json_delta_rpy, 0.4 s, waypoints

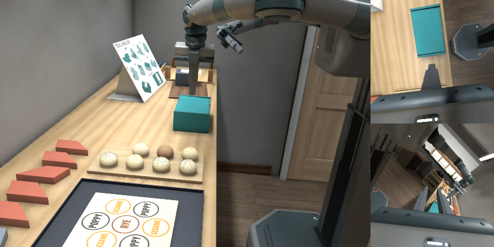R 426 -241 278, -19 97 -15, 78 25 58, 30. L 605 150 177, 0 -21 -98, -100 3 0, 0. Base. Camera 582 1232 489, 4 -93 -37, -100 -6 5

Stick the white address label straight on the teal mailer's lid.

{"right": {"position": {"x": 68.2, "y": -73.9, "z": 2.7}, "rotation": {"roll": 0.9, "pitch": 49.1, "yaw": -29.8}}, "left": {"position": {"x": 0.0, "y": 0.4, "z": -0.9}, "rotation": {"roll": 0.4, "pitch": -0.1, "yaw": 0.1}}, "base": {"forward": 0.1, "left": -0.2, "turn_left": 0.0}}
